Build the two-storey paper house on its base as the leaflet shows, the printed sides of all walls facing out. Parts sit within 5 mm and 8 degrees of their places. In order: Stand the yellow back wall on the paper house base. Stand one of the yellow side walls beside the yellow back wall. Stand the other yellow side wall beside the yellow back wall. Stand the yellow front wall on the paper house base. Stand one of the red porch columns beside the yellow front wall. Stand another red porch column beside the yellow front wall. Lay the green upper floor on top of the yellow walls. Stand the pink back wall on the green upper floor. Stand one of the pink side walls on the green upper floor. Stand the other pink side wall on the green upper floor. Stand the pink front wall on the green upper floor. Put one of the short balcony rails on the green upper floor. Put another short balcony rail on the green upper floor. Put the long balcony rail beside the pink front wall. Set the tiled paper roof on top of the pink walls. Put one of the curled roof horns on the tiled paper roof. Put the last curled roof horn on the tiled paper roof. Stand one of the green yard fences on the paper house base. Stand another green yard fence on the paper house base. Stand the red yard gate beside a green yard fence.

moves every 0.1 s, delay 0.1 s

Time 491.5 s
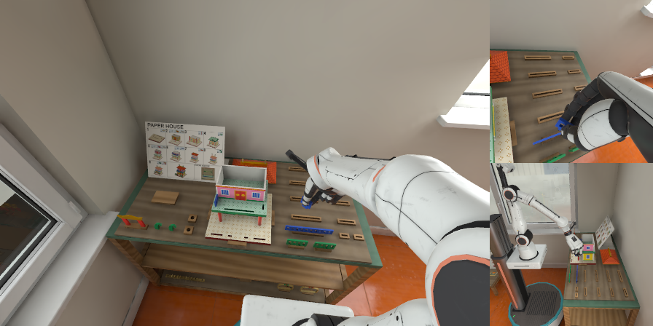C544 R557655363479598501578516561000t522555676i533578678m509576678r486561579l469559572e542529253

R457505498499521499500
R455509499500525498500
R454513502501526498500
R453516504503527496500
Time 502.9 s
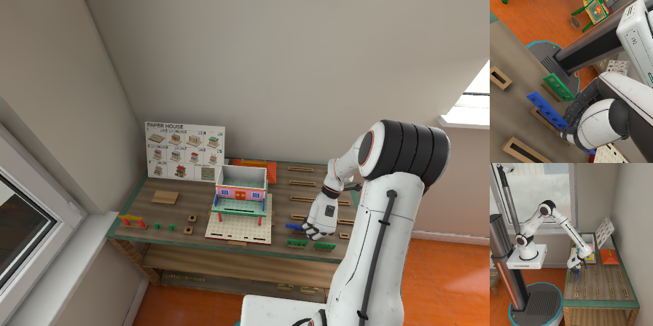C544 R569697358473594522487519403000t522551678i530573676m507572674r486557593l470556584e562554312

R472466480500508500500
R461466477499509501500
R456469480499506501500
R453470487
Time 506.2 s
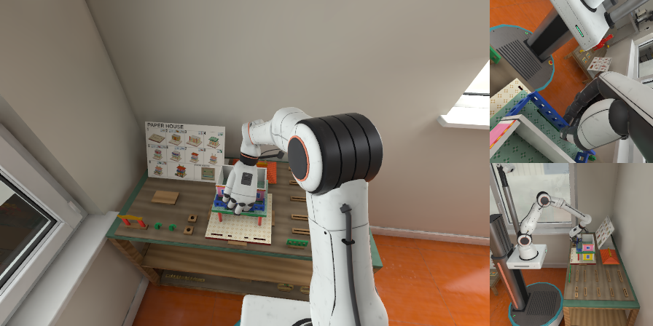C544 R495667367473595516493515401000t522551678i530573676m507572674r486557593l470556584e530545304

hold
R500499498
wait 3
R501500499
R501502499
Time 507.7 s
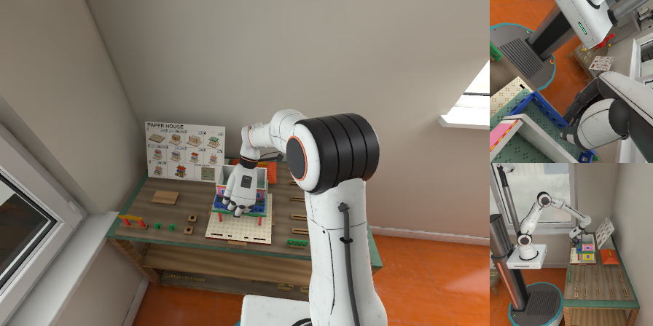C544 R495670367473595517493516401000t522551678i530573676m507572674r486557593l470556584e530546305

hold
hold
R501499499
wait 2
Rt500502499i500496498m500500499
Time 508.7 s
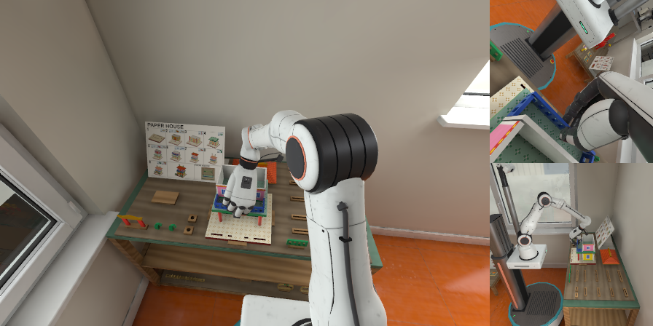C544 R495671367473595517493516401003t522548678i531574676m507572674r486557593l470556584e530546305

Rt500498499i500503500m500503500
Rt500493499i501511501m500511502
Rt500492499i502514502m501515503
Rt500495500
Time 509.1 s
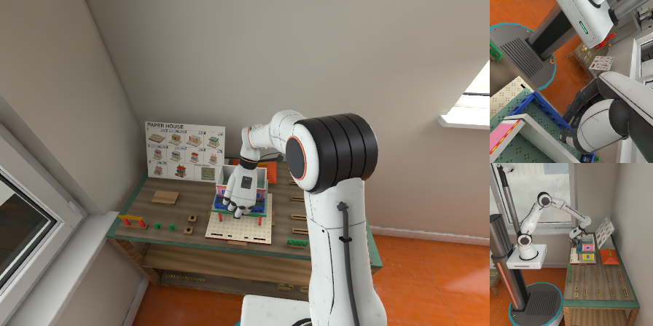C544 R495671367473595517493516401011t522546677i531579676m507578675r486557593l470556584e530546305

R501497498t500500499i502503501m501504502
R501494498t500497499i501506500m501506501
R501487499t500496499i501506500m501506500
R501479499
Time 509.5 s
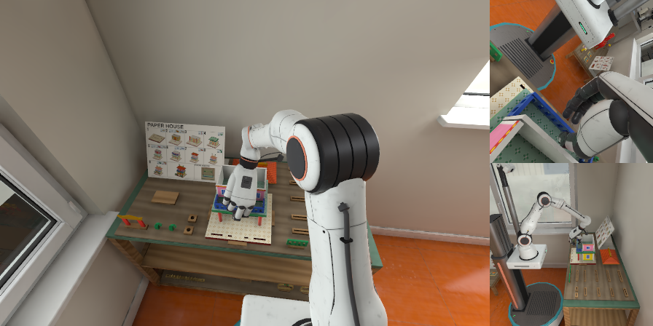C544 R495670367473595517493516402028t522541676i533590678m508590678r486557593l470556584e530546304

R501471500500499500500t500498500m500502500
R501464500500497500500
R503461503500490498500
R505463506501479496500
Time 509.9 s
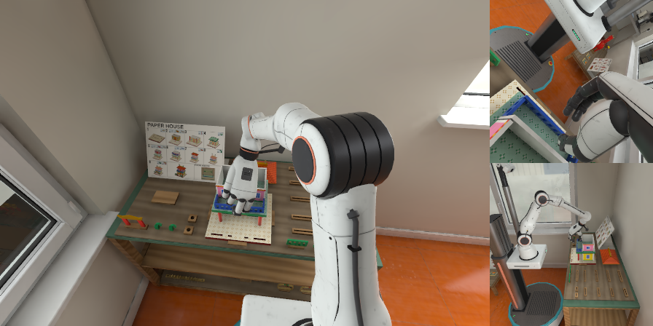C544 R495658367472595517495516401037t521537676i534595678m509595678r486557593l470556584e531543300

R506471510502472495500
R506482513502468494500
R507491516502467494500
R507496519502467494500
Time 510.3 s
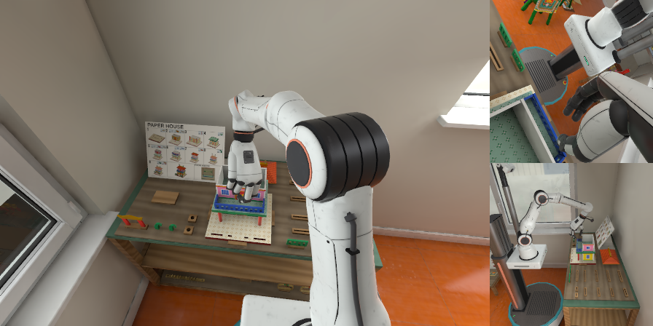C544 R498645371473596509534518408037t521537676i534596678m509596678r486557593l470556584e528543300

R507498521503467495500
R507500524504466495500
R508499528504467495500
R508499533504467495500
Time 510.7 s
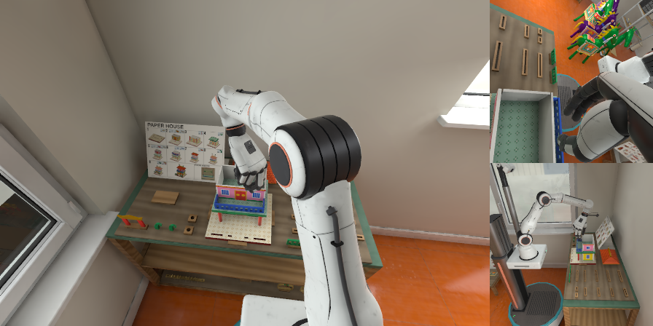C544 R501644380477597500576518437037t521537676i534596678m509596678r486557593l470556584e523547304

R508500536505467495500
R508501538505468496500
R508502541505468497500
R508504542505469497500
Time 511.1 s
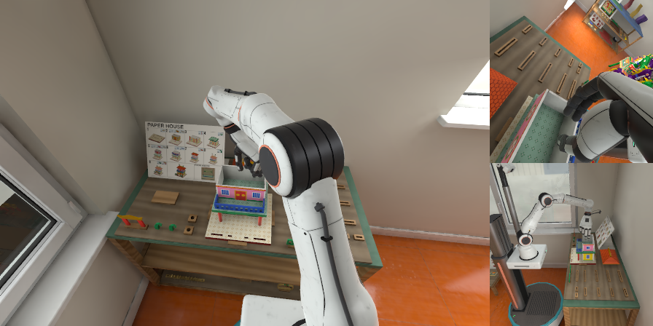C544 R505645395485599495597514482037t521537676i534596678m509596678r486557593l470556584e520550307

R508506541504469498500
R507509540504469499500
R506512539504469500500
R506514538504468500500
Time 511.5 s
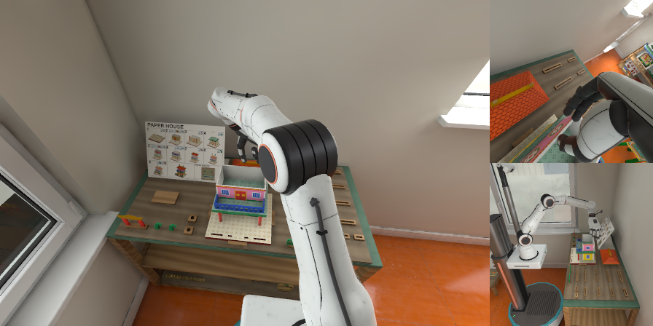C544 R509648413490599492595512529037t521537676i534596678m509596678r486557593l470556584e521553310

R506517536504468501500
R505519535503469501500
R504521533504470501500
R503524532505469500500
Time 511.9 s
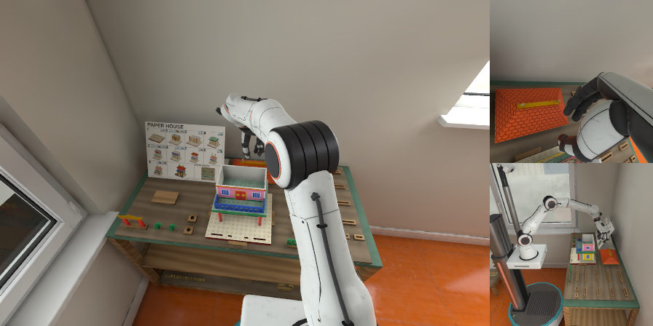C544 R511655430495599490570511571037t521537676i534596678m509596678r486557593l470556584e524556315

R503527531506469500500
R503530529507471500500
R504528524507474501500
R503522517507481501500
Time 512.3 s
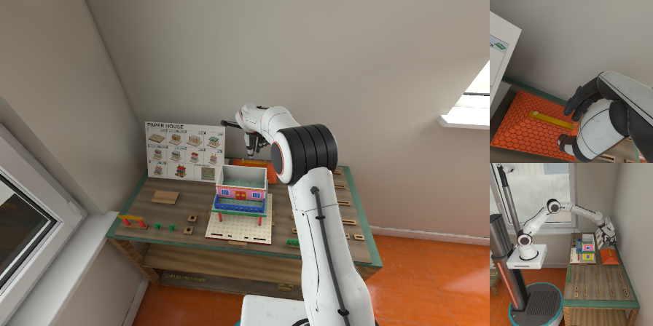C544 R512667444500600493531507595037t521537676i534596678m509596678r486557593l470556584e527562321

R502513511507489501500
R501507504504495501500
hold
hold
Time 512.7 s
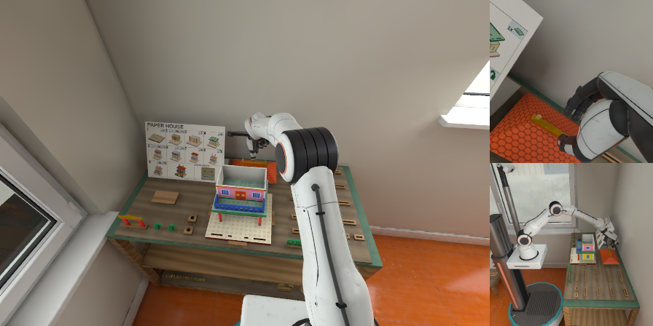C544 R513675449501600499511501599037t521537676i534596678m509596678r486557593l470556584e530565324

R501499499501500501500
hold
hold
R501505499t500504500i500495500m500496500
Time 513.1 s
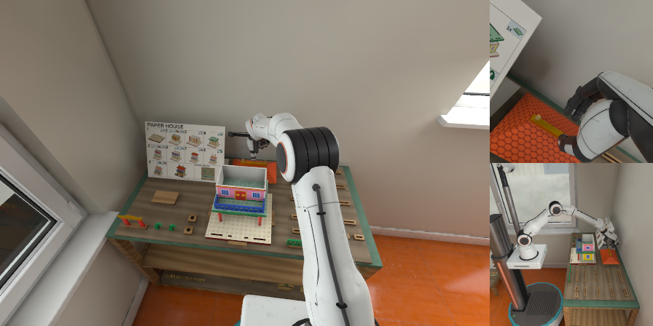C544 R513675449500600500511500599037t521537676i534596678m509596678r486557593l470556584e530565324

R503512499
R503518499t500504500i500495500m500495500
R501521499t500503500i500495500m500495500
R500522499t500503500i500495500m500495500
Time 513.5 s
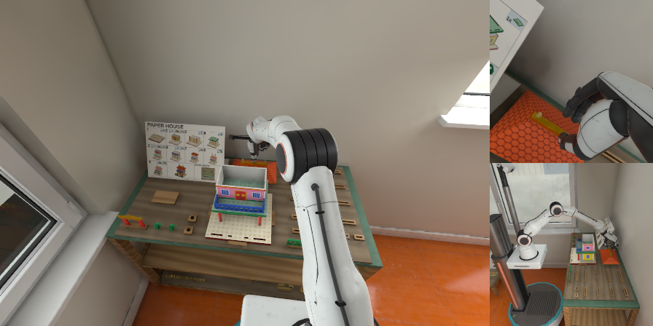C544 R514680449500600500511500599029t522541676i534591678m509591678r486557593l470556584e530567325

R501519499t500503500i500495500m500495500
R501513499t500503500i500495500m500495500
R501508499t500503500i500495500m500495500
Rt499504500i500495500m500495500
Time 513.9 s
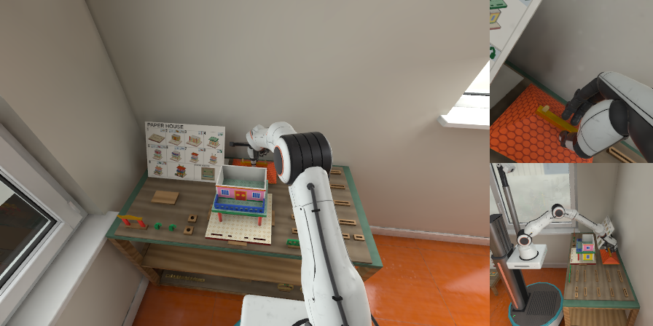C544 R514688449500600500511500599019t522544676i534584678m509585678r486557593l470556584e530571328

Rt499504500i500494500m500495500
R500499499t500504500i500494500m500495500
Rt500504499i499497499m500498499
Rt502515496i498494497m500495497r500501497l500500498
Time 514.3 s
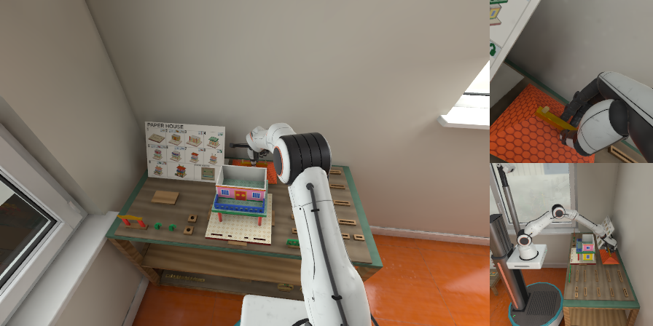C544 R514689450500600500511500599011t521547677i534579679m509579678r486557593l470556584e530571328

Rt503525491i497490495m499490494r500500496l501500496
Rt503527490i497488495m499489494r500500496
Rt503527490i497486495m499487494r500500496l501501496
Rt503526491r500500496l501501497
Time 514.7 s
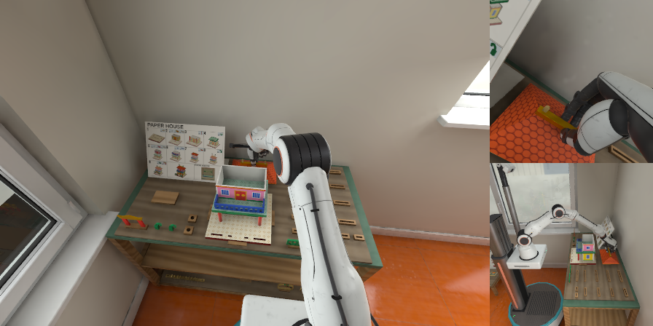C544 R513690449500600500511500599008t521549676i533579678m508579677r486557590l470556581e530571328

Rr500501496l501501497
R501498499r500501496l500501497
R501494499
R501489499r499501496l500501497
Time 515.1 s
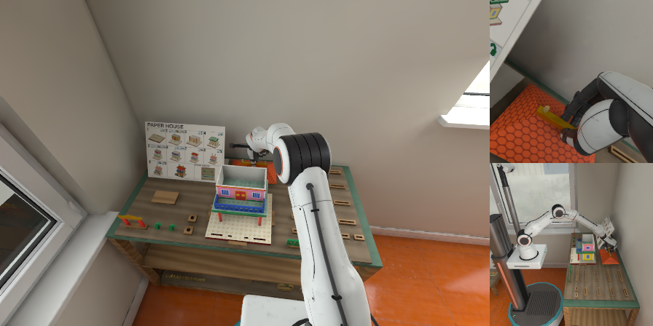C544 R513689449500600500511500599008t521549676i533578678m509579678r486558585l470558577e530571328

R501484499
R501481498r499501497l500501497
R502471497500501500500
R502460496500502500500r500502499
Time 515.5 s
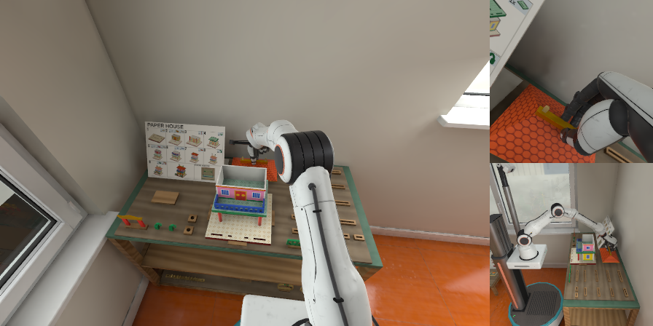C544 R514684449500600501511499599008t521549676i533578678m509579678r486559581l469559573e530568326

R503451492500503500500
R504445488499504500500
R505442485499504500500
R505444482499503500500
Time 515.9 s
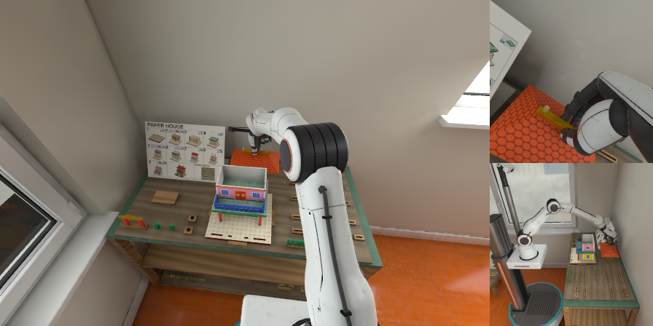C544 R515664446500600501516499599008t521549676i533578678m509579678r486560580l469559572e531558318

R504444478499502499500
R502449473
R499457464498499499500
R497466455498498500500
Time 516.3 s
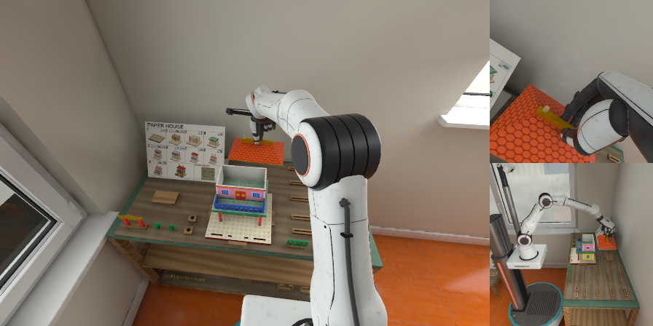C544 R516640437500600502519498598008t521549676i533578678m509579678r486560580l469559572e533546305

R494479448498497500500
R493490444498497500500
R492500444498497501500
R492505446498497501500
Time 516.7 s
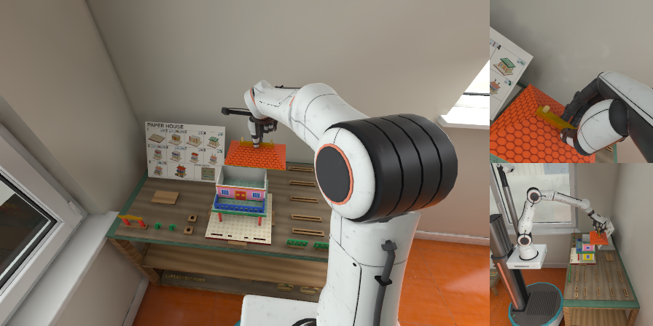C544 R513630416501600501516499599008t521549676i533578678m509579678r486560580l469559572e535535286

R494508457498497500500
R496507470499498500500
R498505484
hold
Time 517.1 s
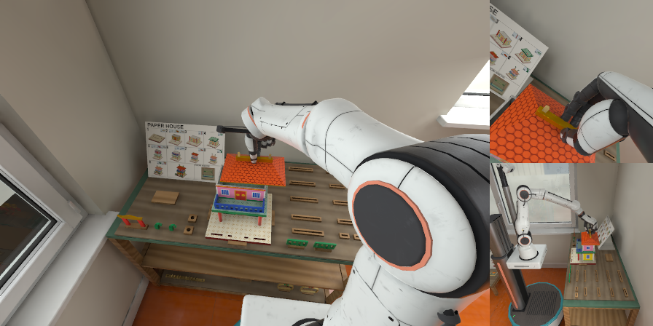C544 R510633398500600501512499599008t521549676i533578678m509579678r486560580l469559572e537531271

hold
R501499499499499500500
R501499499
hold
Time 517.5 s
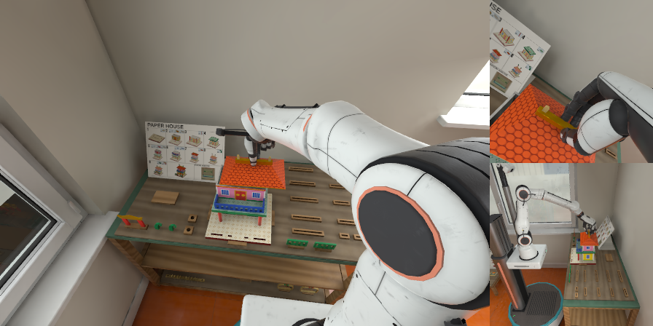C544 R510634397500600500511500599008t521549676i533578678m509579678r486560580l469559572e538531270

hold
hold
R493500498
R486502498501501500500
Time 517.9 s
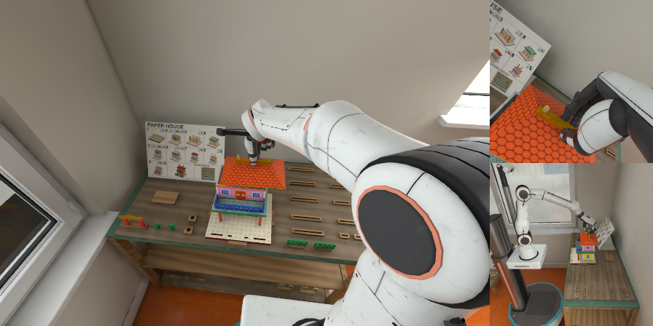C544 R509634397500600500511500599008t521549676i533578678m509579678r486560580l469559572e537531271

R482503498
R482502498501501501500
R484502498501501501500
R487502498
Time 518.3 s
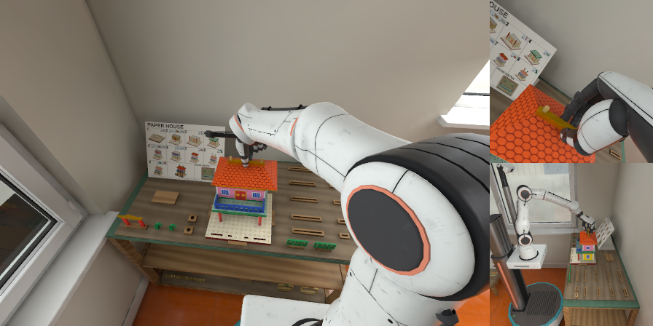C544 R501635396499600501512499599008t521549676i533578678m509579678r486560580l469559572e536531272

R492501498
hold
R501499499501500501500
R501499499
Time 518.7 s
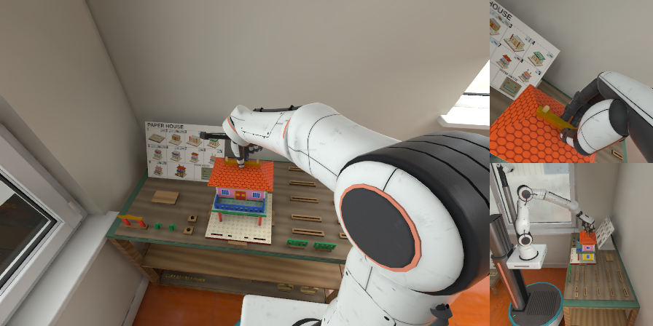C544 R498636396499600502513498599008t521549676i533578678m509579678r486560580l469559572e535532273

hold
hold
R501501498
R501504498
R500505499
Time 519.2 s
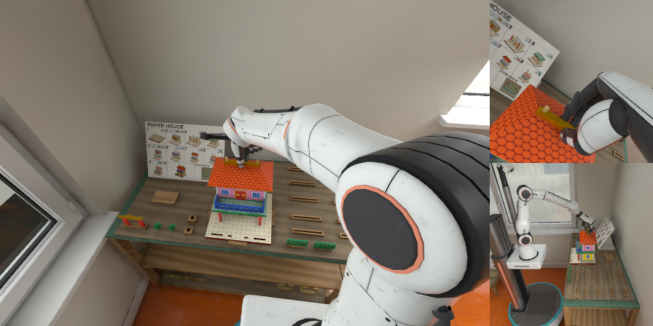C544 R498636396499600502513498599008t521549676i533578678m509579678r486560580l469559572e535531273

R500505499500500499500
R501504499
R501504499t502526491m499488495r499501499
R501504499
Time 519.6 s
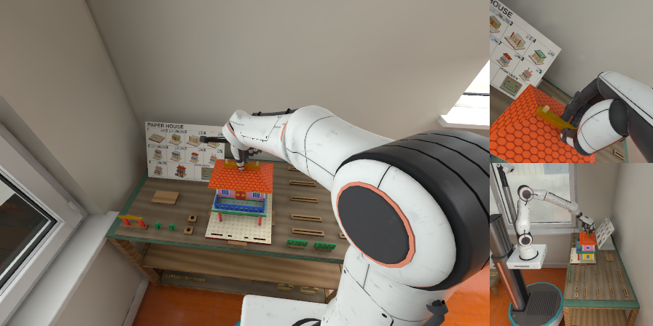C544 R498639396500600502513498599008t521549676i533578678m509579678r486560580l469559572e534532274

R501504499
R501503499
hold
R501499499
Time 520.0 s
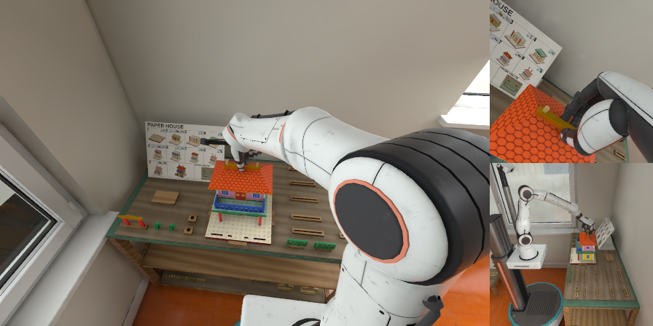C544 R498640396500600502513498599008t521549676i533578678m508579678r485561579l469559572e534532274

hold
hold
hold
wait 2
R501499498t501516495i499492497m500493496
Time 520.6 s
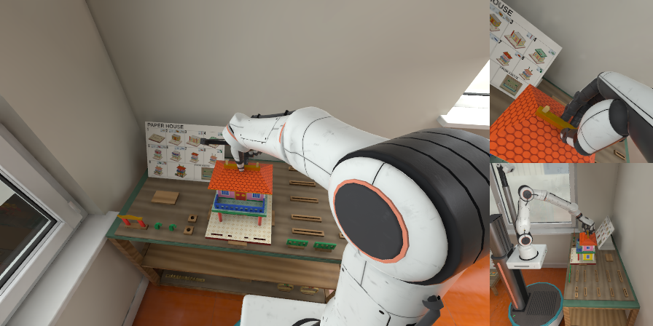C544 R498640396500600502513498599008t521549676i533578678m508579678r485561579l469559572e534532275

R501498498t500503499i500499499m500499499
Rt500499500i500501500m500501500l500500501
Rt500499500i499501500m500501500l500500501
Rt500499500i499502500m500502500l501500500
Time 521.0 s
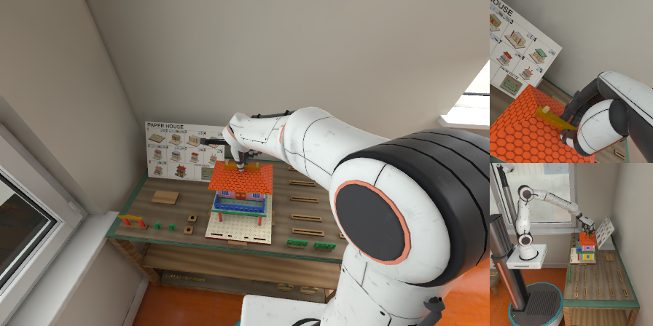C544 R498640396500600502513498599012t521547676i534580678m508580678r485561579l468559572e534532274

Rt500498500i500503500m500502500l501500500
Rt500495500i500508500m500507500r500498503l501498503
Rt500496500r501496505l500499505
Rt501499500i500504500r500498508l502496506
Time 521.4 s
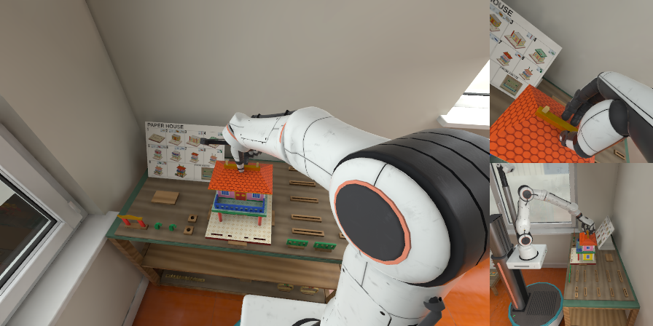C544 R498640396500600502513498599021t521543676i533586678m508586678r485559581l469558574e534532274

R501496499t501502500m501501500r500499506l501498507
R501492499l501499506
R501486499r500500503
R501480499r500500503l501500503
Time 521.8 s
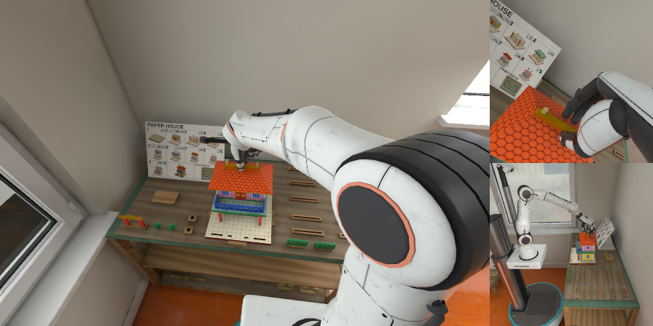C544 R498638396500600502513498599022t521544676i533588678m509588678r486557589l469556582e534532274

R501478500r500500503
R501480500r500500503
R501486499
R501493499
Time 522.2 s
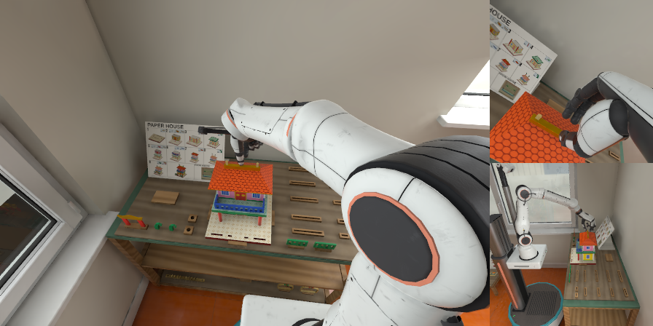C544 R498630396500600503513498599022t521545676i533588678m509588678r486557593l470555585e536531271

hold
hold
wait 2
Rt500494502i500509502m499495496
Rt499476504i497529504m498480479
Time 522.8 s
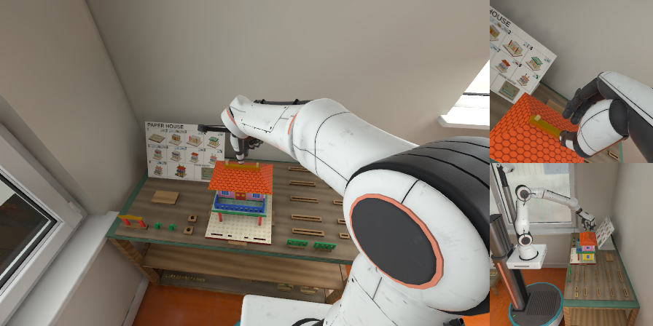C544 R498629396500600502513498599022t521545676i533588678m509588678r486557593l470555585e536531270

Rt499456502i493545502m499475454
Rt500452497i490545496m500485444
Rt501465495i492529494m501496460
Ri495513496m501499481
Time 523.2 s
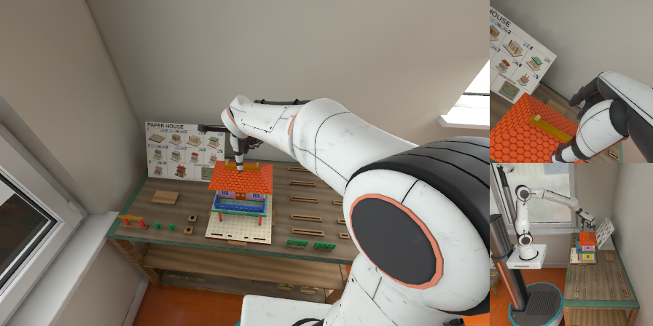C544 R498629396500600502513498599076t521501679i526635681m508562629r486557593l470555585e536531270

Rm501498491
Rm501500494
R499499498t500507501i500498500m500501496
R491499493500499501500t500513502i500493502
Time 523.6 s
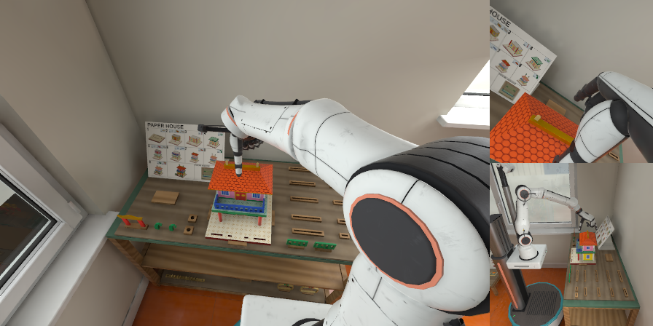C544 R498629396500600502513498599099t521484675i522648676m509561607r486557593l470555585e536531270

R479498487500498501500t500515501i500488502
R464500480501497501500t500512500i500485501
R454504475501496501500t500510500i500489500
R450510474500497501500t500511500i500491500
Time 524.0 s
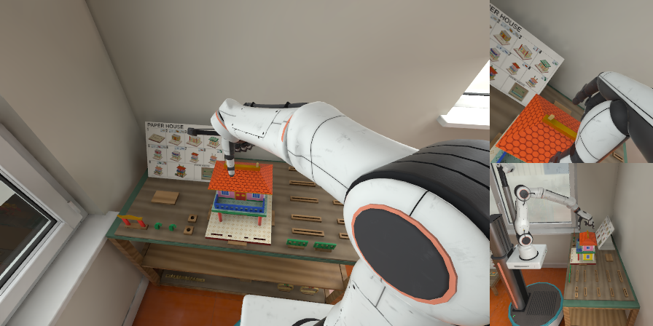C544 R488629391499600503510497599075t522501677i522634679m509562606r486557593l470555585e535531268

R448517475499497501500t500512500i500489500
R449525479t500510500i500489500
R451531483498499501500t500509500i500490500
R454537486497500501500t500509500i500489500
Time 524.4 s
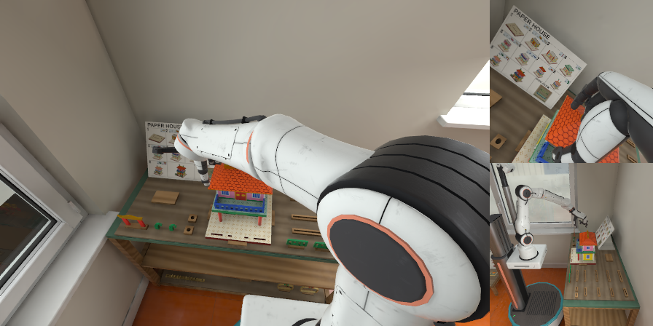C544 R466636381498600503506497600054t522515677i522620678m509562606r486557593l470555585e529532271

R458539489497500501500t500509500i500489500
R460543490498501501500t500498500i500499500
R460544490499502502500t500506499i500492499m500500498r500500499l500500498
R459543490499502502500t500501500i500496500m500499500r500500501l501500500
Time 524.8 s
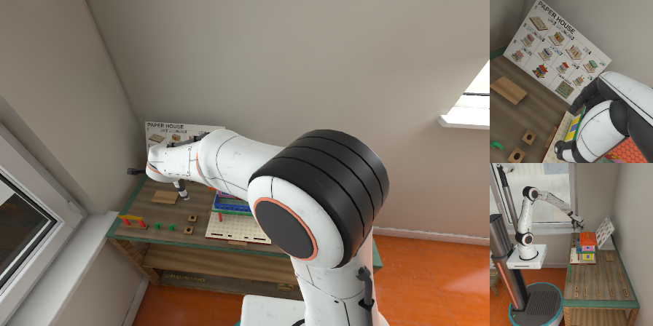C544 R446654376499600499507501600040t522524677i522609678m509562605r486557593l470555585e515538281

R458540489500501502500t500505500m500500501r500500501l500500501
R456539487501501503500t500506499i500494499m500500501r500499500l501500500
R456537486501502503500t500516497i501484497m500500496r500500496l500500497
R455536486t499500500i499501500m500501500r500500501l501500500
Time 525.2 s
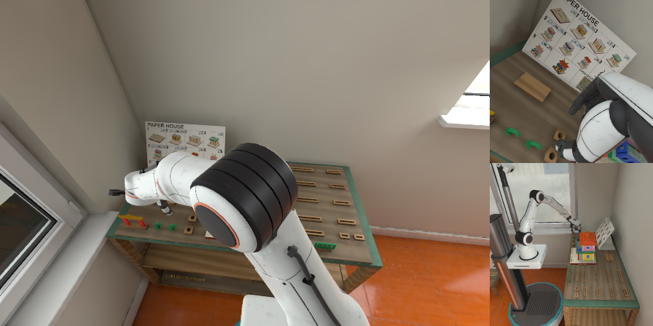C544 R427672371497600498510502600033t522528677i522603678m509562605r486557594l470555585e499548287

R456534488502501502500t500495501i499507501m500500502r500500502l500500501
R466526491r500500502
R476519494
R489508498t500499500
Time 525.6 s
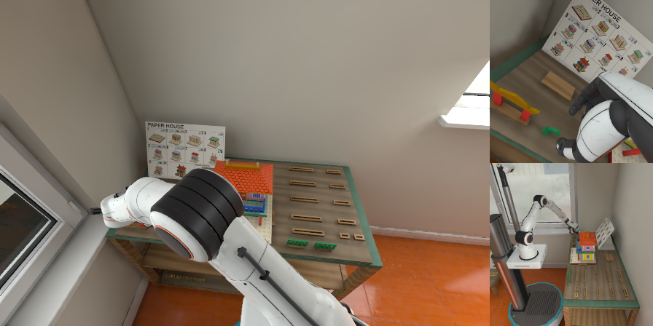C544 R408688366496600500512501599032t521529676i521604678m509562606r486557594l470555585e484561289

hold
R501498500
hold
hold
